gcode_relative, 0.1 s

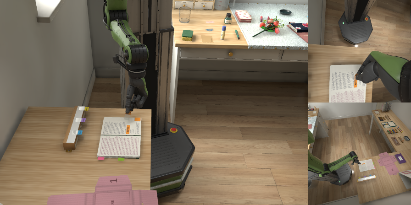R 387 -242 62, 50 -53 -68, -35 60 -72, 0, tips 15 43 124, 16 53 125, 6 44 65, -10 42 57. Base. Camera 1324 -504 827, -75 29 -60, 34 94 3

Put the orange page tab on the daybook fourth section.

G91 G1 X-3.4 Y10.4 Z-4.1 A0.2 B-0.9 C3.3 S0.0
M100 (middle) 0.0 0.6 -1.4
